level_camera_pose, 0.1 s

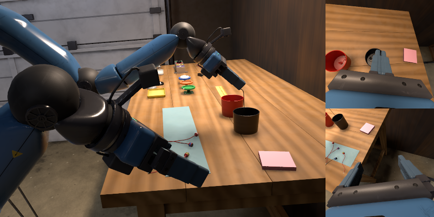R 7 226 384, 67 64 38, 50 0 -87, 94. L 214 221 801, 72 68 -14, -18 -1 -98, 3. Camera 377, -3 33 94, 100 8 0
R502556346567564538550500413094 L553555450572568486482499402003

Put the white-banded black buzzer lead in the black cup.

L556565450563577488482500402000
